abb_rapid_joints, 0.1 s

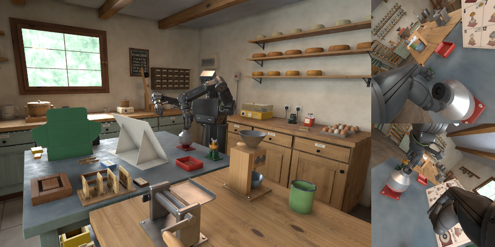R joints 111 58 -100 108 104 -42 -1, 540 -144 202, 17 20 -97, 62 74 26, 0, tips 18 37 67, 14 40 104, 5 37 62, -8 34 56, -19 32 50. L joints 136 6 -134 93 107 -81 125, 535 92 171, 0 0 -100, -51 -86 0, 59, tips 12 -5 105, 20 -76 106, 5 -78 105, -8 -34 55, -18 -33 50. Torso joints 599. Base. Camera 1747 960 491, -79 -57 -20, -59 81 2
T_ROB_R: MoveAbsJ [110.9,58.4,-99.8,107.8,103.7,-42.4,-1.3], vmax, fine, tool0;
T_ROB_R: g_MoveTo 0.0;
T_ROB_R: Set_thumb [17.8,37.0,67.5];
T_ROB_R: Set_index [14.5,39.8,104.4];
T_ROB_R: Set_middle [4.9,36.6,62.5];
T_ROB_R: Set_ring [-8.5,34.1,55.6];
T_ROB_R: Set_little [-19.0,32.5,50.0];
T_ROB_L: MoveAbsJ [135.5,6.2,-134.2,92.5,107.1,-80.9,124.8], vmax, fine, tool0;
T_ROB_L: g_MoveTo 59.5;
T_ROB_L: Set_thumb [12.3,-4.9,104.9];
T_ROB_L: Set_index [19.8,-75.7,106.0];
T_ROB_L: Set_middle [5.4,-78.3,105.3];
T_ROB_L: Set_ring [-8.5,-34.3,55.1];
T_ROB_L: Set_little [-18.0,-32.8,49.8];
Set_torso [598.9];
Set_base [0.0,0.0,0.0];

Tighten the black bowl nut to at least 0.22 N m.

T_ROB_R: Set_thumb [18.1,36.9,68.0];
T_ROB_R: Set_index [14.0,39.8,104.3];
T_ROB_R: Set_middle [4.9,36.6,62.4];
T_ROB_R: Set_ring [-8.5,34.1,55.5];
T_ROB_R: Set_little [-19.0,32.5,49.9];
T_ROB_L: MoveAbsJ [134.8,4.1,-136.2,91.1,109.7,-81.1,127.9], vmax, fine, tool0;
T_ROB_L: g_MoveTo 51.9;
T_ROB_L: Set_thumb [12.2,-7.8,104.6];
T_ROB_L: Set_index [19.8,-71.0,105.5];
T_ROB_L: Set_middle [5.4,-71.0,105.3];
T_ROB_L: Set_ring [-8.5,-34.3,55.2];
T_ROB_L: Set_little [-17.8,-32.8,49.5];
Set_base [0.2,0.0,0.0];
